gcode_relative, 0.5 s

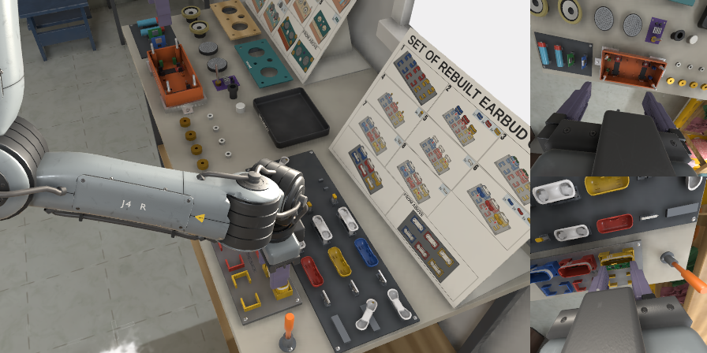R 256 -383 819, 0 0 -100, 0 -100 0, 40. L 240 270 945, 0 0 -100, 0 -100 0, 94. Base. Camera 87 -785 1552, 24 61 -75, 93 -36 0

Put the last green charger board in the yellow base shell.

T1 G91 G1 X-0.9 Y0.3 Z-5.0 A0.0 B0.0 C0.0 S35.4
